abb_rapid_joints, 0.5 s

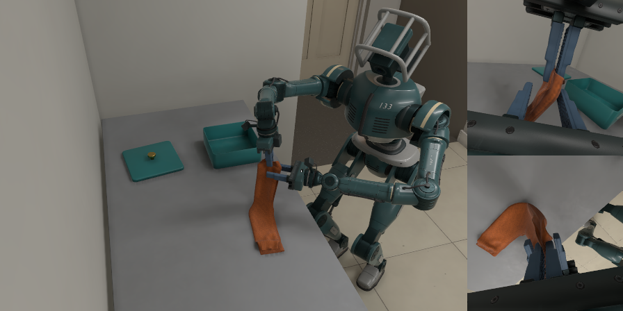R joints 100 16 -81 55 -81 104 -75, 570 -105 186, -6 11 -99, -90 -44 1, 5. L joints 74 27 -85 90 -146 0 -139, 570 -94 155, 45 -89 -3, -89 -45 0, 41. Torso joints 281. Base. Camera 1512 687 1131, -56 -58 -60, -72 69 0
T_ROB_R: MoveAbsJ [100.1,16.4,-80.8,55.2,-81.2,104.0,-74.7], vmax, fine, tool0;
T_ROB_R: g_MoveTo 4.7;
T_ROB_L: MoveAbsJ [73.5,26.8,-84.6,90.5,-146.1,-0.2,-138.8], vmax, fine, tool0;
T_ROB_L: g_MoveTo 41.3;
Set_torso [280.8];
Set_base [0.0,0.0,0.0];

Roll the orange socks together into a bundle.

T_ROB_R: MoveAbsJ [100.1,16.4,-80.8,55.1,-81.2,104.0,-74.8], vmax, fine, tool0;
T_ROB_R: g_MoveTo 0.0;
T_ROB_L: MoveAbsJ [73.6,26.3,-84.6,90.0,-146.1,-0.2,-138.8], vmax, fine, tool0;
T_ROB_L: g_MoveTo 0.0;
Set_base [0.1,0.1,0.0];
